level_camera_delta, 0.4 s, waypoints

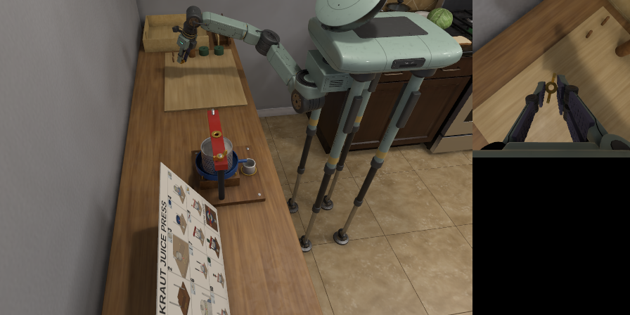R -266 769 1458, -35 91 21, 52 0 85, 20. Base. Camera 907, 1 71 70, 100 -1 0

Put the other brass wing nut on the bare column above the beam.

R551456365500472499490 B500500500
